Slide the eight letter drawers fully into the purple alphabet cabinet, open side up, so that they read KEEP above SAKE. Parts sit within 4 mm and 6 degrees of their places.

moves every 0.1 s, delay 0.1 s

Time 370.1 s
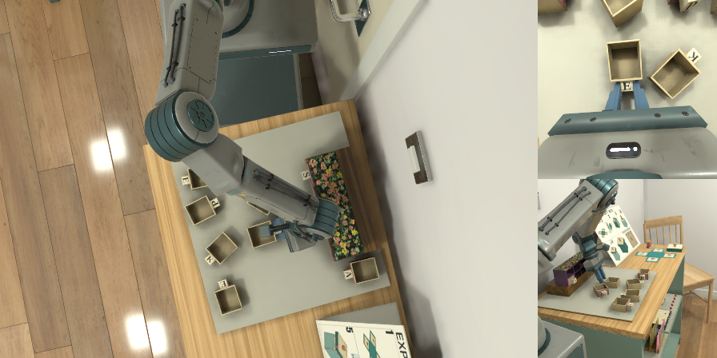C586 R505851244467594490469500595019e463743288

hold
hold
R500492499500502500500
R499484497500505500500
R498476494499513500500
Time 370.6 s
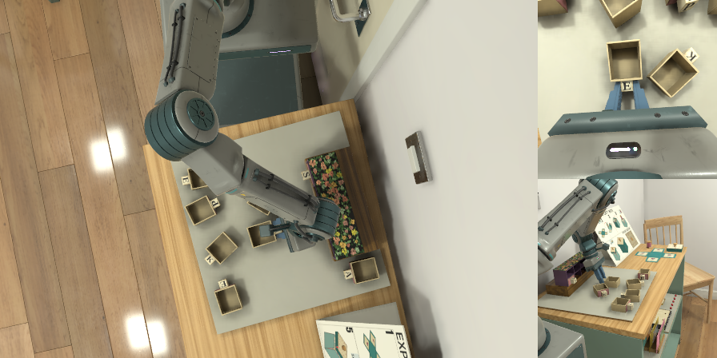C586 R505847244467594491473500596019e463742289

R497473490499522500500e500496502
R497475488500529500500
R497479487500533500500
R498483487500534500500
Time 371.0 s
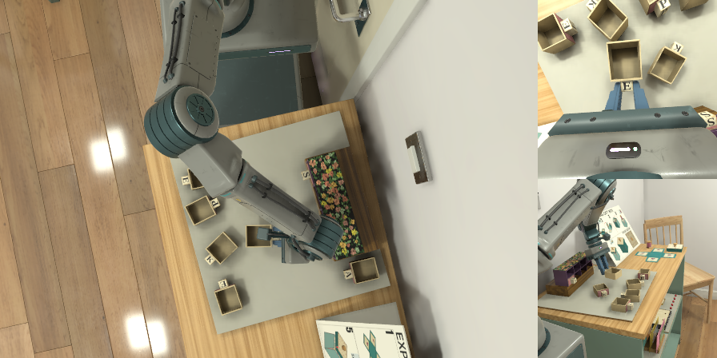C586 R504837239466594504511500599019e465741289

R498486488500534500500
R499489490500534500500e504511494
R500491491500534500500e503512494
R501494492500534500500e503512494
